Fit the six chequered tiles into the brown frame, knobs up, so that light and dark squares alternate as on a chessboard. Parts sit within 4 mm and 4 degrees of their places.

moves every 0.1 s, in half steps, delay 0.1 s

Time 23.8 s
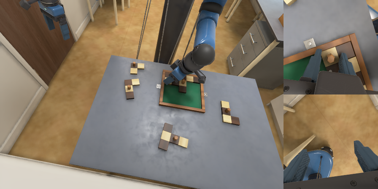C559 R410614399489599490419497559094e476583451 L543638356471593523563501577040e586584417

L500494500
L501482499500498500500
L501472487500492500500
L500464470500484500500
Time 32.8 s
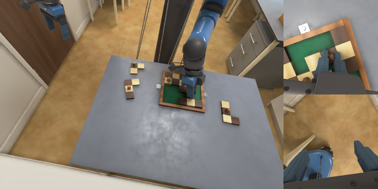C559 R410614399489599490419497559094e476583451 L568637333527594478437500422014e588584417

L500508500
L500506500
hold
hold
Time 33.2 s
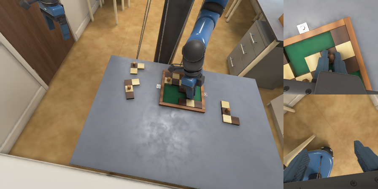C559 R410614399489599490419497559094e476583451 L568638333527594478437500422014e588584417

L500500500500502500526
hold
L500500500500500500500
hold
hold
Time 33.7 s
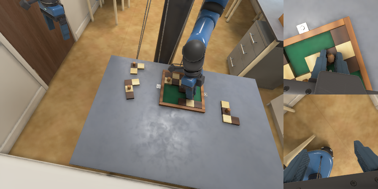C559 R410614399489599490419497559094e476583451 L567639333526594478436500423035e588584417

hold
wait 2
R500494500 L500494500
R500482500e500482500 L501482501e500482500
R500466500e501464501 L501468501e500464500
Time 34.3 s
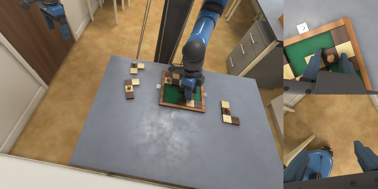C559 R410614399489599490419497559094e475583451 L567638333526594478436500423040e588584417

R500460500e501458501 L500460500e500456500
R501464501e501462501 L500462500e500462500
R501474501e501472501 L500474500e500472500
hold
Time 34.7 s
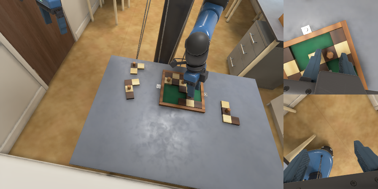C559 R410606399489599490419497559094e476574451 L568630333526594478436500423040e588576417

hold
hold
L500498500
hold
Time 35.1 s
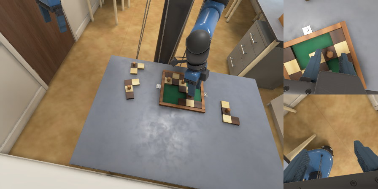C559 R410605399489599490419497559094e476573451 L568629333526594478436500423040e588574417

L506498500
L517498494501500501500
L533500487
L560500476503502503500
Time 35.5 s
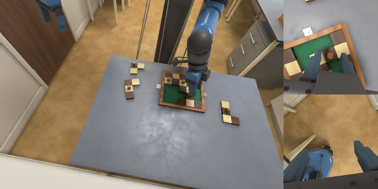C559 R410605399489599490419497559094e476573451 L570629332526594479436500423040e587574418

L581500468503502503500
L590500464502502504500
L595500462502502504500
L592500462503502503500
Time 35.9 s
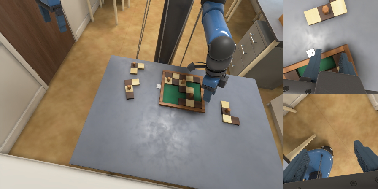C559 R410605399489599490419497559094e476573451 L588629325522595480435500424040e582575415

L582504467503502503500
L563512473501502501500
L540516483
L519514491501500499500
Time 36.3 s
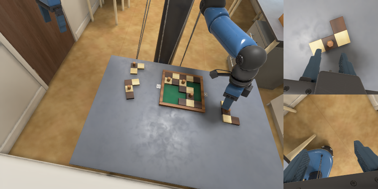C559 R410605399489599490419497559094e476573451 L604631318520596482434499425040e581575407

L506510497
L500506500
hold
hold
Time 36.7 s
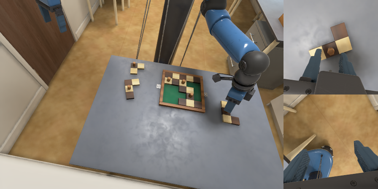C559 R410605399489599490419497559094e476573451 L605633317520596482434500425040e582575406

L501502499
L501506499
L506518497
L507528495
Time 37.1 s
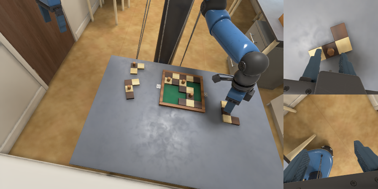C559 R410605399489599490419497559094e476573451 L606634317520596482434500425040e582575406

L505526494
L505520494
L503512497
hold
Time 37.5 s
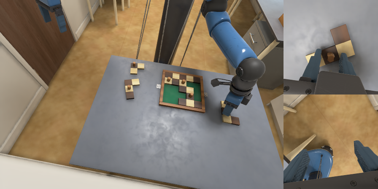C559 R410605399489599490419497559094e476573451 L607640315520596482434500425040e582575404

hold
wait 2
L501500501500500500460
hold
hold
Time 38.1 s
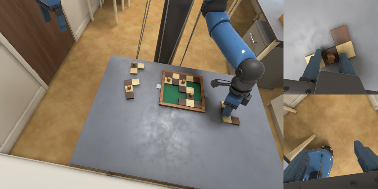C559 R410605399489599490419497559094e476573451 L607640316520596482434500425040e582575404

hold
hold
hold
hold
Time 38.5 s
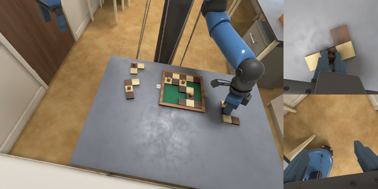C559 R410605399489599490419497559094e476573451 L607640316520596482434500425014e582575404

hold
L500496500
L499482499500502500500
L497466500500506500500
L494452503500512500500
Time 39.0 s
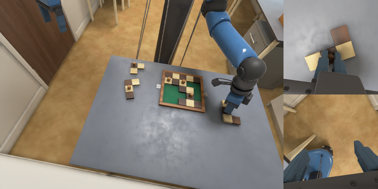C559 R410605399489599490419497559094e476573451 L607637315520596482433500426014e582575405

L492446503500520500500
L486460503500530500500
L485482505500536500500
L485494505500536500500
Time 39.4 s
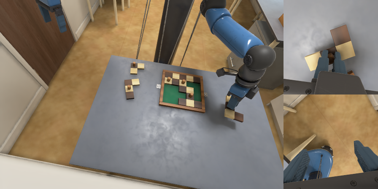C559 R410605399489599490419497559094e476573451 L604628316517596478420500439014e581575407

L483498504500536500500
L483500506500536500500
L483500506500536503500
L485498505499538501500
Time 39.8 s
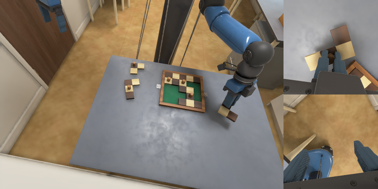C559 R410605399489599490419497559094e476573451 L600628318508596474405500468014e581575411

L485498505500538500500
L483500506500536500500
L483500506500536500500
L485500508500536500500
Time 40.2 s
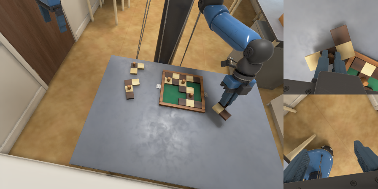C559 R410605399489599490419497559094e476573451 L597628319502596473400500493014e580575413

L485500508500536500500
L485500508500536500500
L486498509500536500500
L486498509500538500500
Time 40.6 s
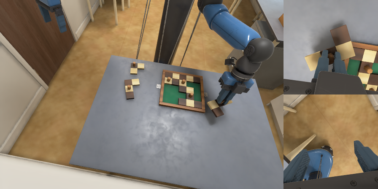C559 R410605399489599490419497559094e476573451 L593628321493596474403500525014e580575414

L485500508500538500500
L486500509500536500500
L486500509500536500500
L486500509501536501500
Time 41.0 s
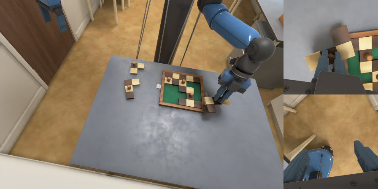C559 R410605399489599490419497559094e476573451 L590628323487596476412500548014e580575414

L488498510501536501500
L488498510500536500500
L488500510500536500500
L489500512500538500500
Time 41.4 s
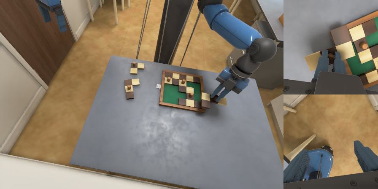C559 R410605399489599490419497559094e476573451 L587628325480596482432499574014e580575413

L489498512500538500500
L488498513500536500500
L488500513500536500500
L488500513500536500500
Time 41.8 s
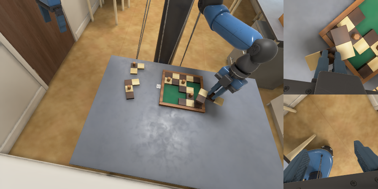C559 R410605399489599490419497559094e476573451 L585628328476596488456500590014e580575412

L491500513500536500500
L491500513500538500500
L491500513501538501500
L492498514501536501500
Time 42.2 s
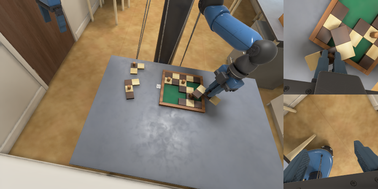C559 R410605399489599490419497559094e476573451 L583628331474596495481500598014e580575412

L492498514500536500500
L489500515500536500500
L491500516500536500500
L494498516500536500500
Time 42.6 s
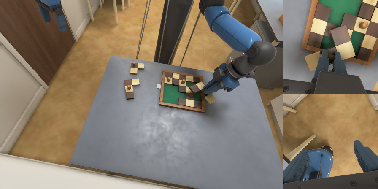C559 R410605399489599490419497559094e476573451 L580628334473596504512499599014e581575410

L492498514500536500500
L491500516500538500500
L491500516500538500500
L494502516501536501500
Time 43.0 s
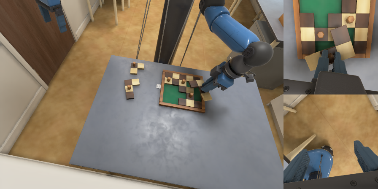C559 R410605399489599490419497559094e476573451 L579628338476596511541500591014e581575410

L494506516501534501500
L493518513500530500500
L495528512500526500500
L496528507500516500500
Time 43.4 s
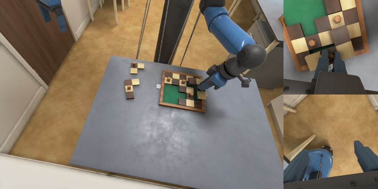C559 R410605399489599490419497559094e476573451 L577631341478596517559499580014e581575410

L500522503
L501512501499502501500
L500502500
hold
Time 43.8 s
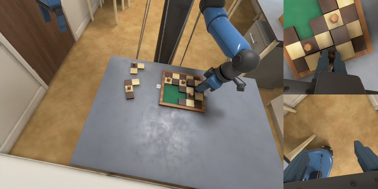C559 R410605399489599490419497559094e476573451 L577635341479596518564500577014e581575410

hold
L500502500
L500506500
L500508500
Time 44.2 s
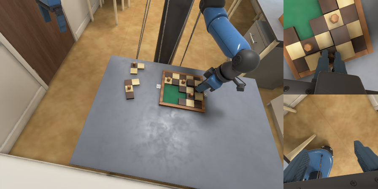C559 R410605399489599490419497559094e476573451 L577635341479596518564500577014e581575410

L500508500499500499500
L500508500
L500510500
L500510500
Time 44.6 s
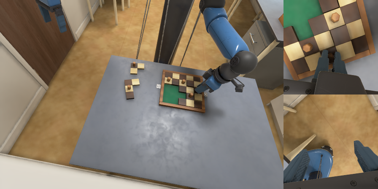C559 R410605399489599490419497559094e476573451 L577637341479596517564500577014e581575411

L500508500
L500504500
hold
hold
L500500500500500500526
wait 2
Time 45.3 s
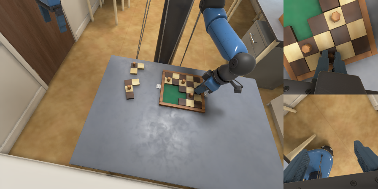C559 R410605399489599490419497559094e476573451 L577639341479596517564500577014e581575410

hold
hold
hold
hold
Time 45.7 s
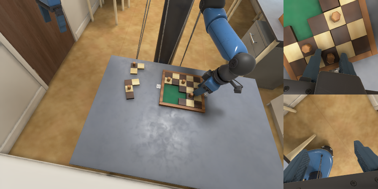C559 R410605399489599490419497559094e476573451 L577639341479596517564500577040e581575410

hold
L499492501500498500500
L496476502
L483462501500492500500
L466452501501482501500
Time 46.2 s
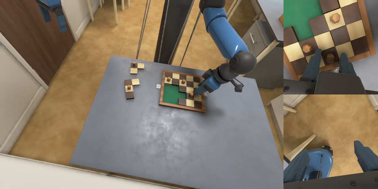C559 R410605399489599490419497559094e476573451 L576635341479596517562500578040e581575411

L448456504501474501500
L432472503501468501500
L427488503501464501500
L425496502500464503500
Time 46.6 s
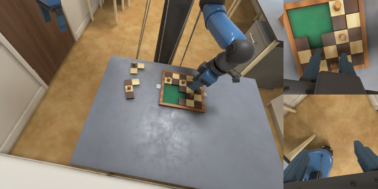C559 R410605399489599490419497559094e476573451 L566628342476596513547500588040e582575414

L424500503500462503500
L425500505500462503500
L425500502500462503500
L425500502500462503500
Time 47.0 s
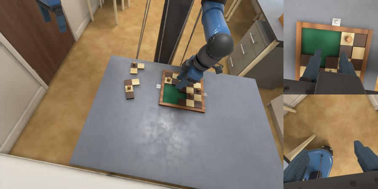C559 R410605399489599490419497559094e476573451 L549627343473596506520500598040e585574417

L425500502500464503500
L425500502500464503500
L425500502499462504500
L426500500499462504500
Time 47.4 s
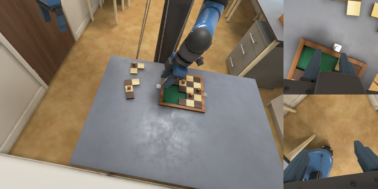C559 R410605399489599490419497559094e476573451 L532627343471596498492500600040e587574415

L428500502500462503500
L427500503500464503500
L425500502499464501500
L426504500499462501500
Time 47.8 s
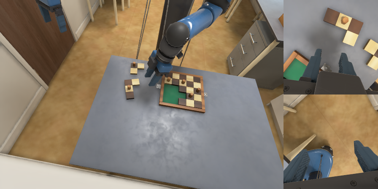C559 R410604399489599490419497559094e476573451 L515627344471595489464500593040e586575410

L431510499500466503500
L438520497500472503500
L455524496499480501500
L474520495499490501500
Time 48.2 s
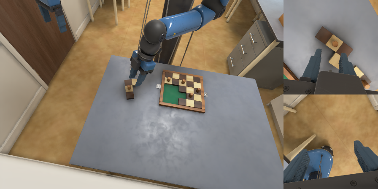C559 R410605399489599490419497559094e476573451 L499631344475595481439500579040e578575402

L489512498
L497504500
L501502501500500500500
hold
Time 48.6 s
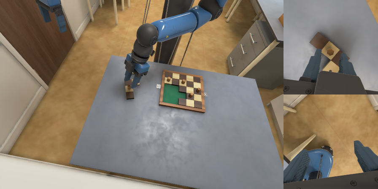C559 R410605399489599490419497559094e476573451 L496633344475595479437500578040e577575401

hold
L500502500
L500506497
L497518494
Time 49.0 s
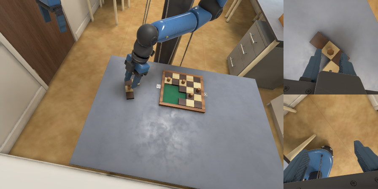C559 R410605399489599490419497559094e476573451 L496634343475595479437500578040e576575401

L493526493
L494526495
L494522495
hold
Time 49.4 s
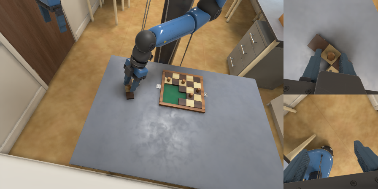C559 R410605399489599490419497559094e476573451 L495640342475595479437500578040e574575400

L500502500
hold
hold
L500500500500500500460
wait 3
